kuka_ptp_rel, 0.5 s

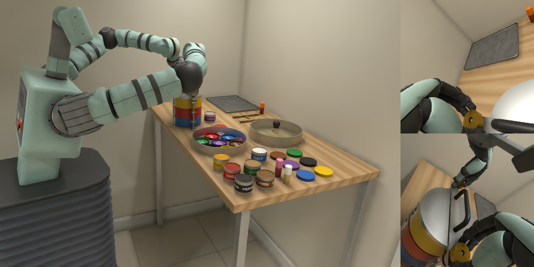R joints 116 44 -78 79 116 -68 34, 614 14 170, -1 1 -100, 67 74 0, 25, tips 13 20 105, 20 58 105, 5 58 105. L joints 128 53 -99 86 113 -102 127, 641 168 171, 1 -1 -100, -79 -61 0, 25, tips 13 -21 105, 20 -58 105, 6 -58 106. Torso joints 149. Base. Camera -41 -1049 503, 50 77 -38, 84 -54 3

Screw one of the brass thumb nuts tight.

R: PTP_REL {A1 7.33, A2 -0.82, A3 -9.50, A4 3.89, A5 -7.52, A6 -0.71, A7 27.84}
R: GRIP(5.4)
R: SET_thumb({thumb_x 2.0, thumb_y 19.6, thumb_z -6.8})
R: SET_index({index_x -1.1, index_y -6.8, index_z -3.0})
R: SET_middle({middle_x 0.0, middle_y -7.0, middle_z -3.7})
L: PTP_REL {A1 -5.38, A2 6.19, A3 7.43, A4 4.98, A5 -8.16, A6 10.25, A7 -21.60}
L: GRIP(5.5)
L: SET_thumb({thumb_x 1.2, thumb_y -15.5, thumb_z -4.7})
L: SET_index({index_x -1.2, index_y 8.2, index_z -2.4})
L: SET_middle({middle_x -0.9, middle_y 7.7, middle_z -3.5})
